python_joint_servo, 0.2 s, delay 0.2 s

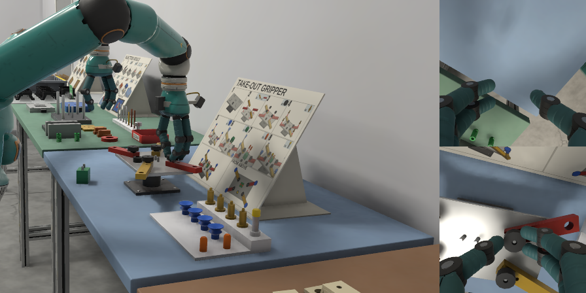R joints 150 56 -112 95 122 -75 125, 525 -108 950, 1 0 -100, 38 -93 0, 20, tips 0 -19 145, 12 17 147, -12 19 147. L joints 134 104 -81 121 -64 101 -94, 392 335 1005, 0 0 -100, -78 -63 0, 41, tips 0 30 145, 12 -29 146, -12 -29 146. Torso joints 366. Base. Camera 250 -1367 1217, 29 94 -19, 96 -29 5
right.servo_j([2.611, 0.986, -1.957, 1.655, 2.137, -1.300, 2.178])
right.gripper.move(0.020)
right.move_thumb(0.000, -0.019, 0.145)
right.move_index(0.012, 0.017, 0.147)
right.move_middle(-0.012, 0.019, 0.147)
left.servo_j([2.339, 1.823, -1.416, 2.104, -1.123, 1.760, -1.639])
left.gripper.move(0.041)
left.move_thumb(0.000, 0.030, 0.145)
left.move_index(0.012, -0.029, 0.146)
left.move_middle(-0.012, -0.029, 0.146)
torso.move(0.366)
base.move(0.000, 0.000, 0.000)

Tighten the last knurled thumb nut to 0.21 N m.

right.servo_j([2.622, 1.025, -1.933, 1.630, 2.143, -1.363, 2.089])
right.gripper.move(0.024)
right.move_thumb(0.000, -0.021, 0.145)
right.move_index(0.012, 0.021, 0.146)
right.move_middle(-0.012, 0.022, 0.147)
left.servo_j([2.338, 1.822, -1.416, 2.104, -1.123, 1.760, -1.638])
left.move_thumb(0.000, 0.029, 0.146)
left.move_middle(-0.012, -0.028, 0.147)
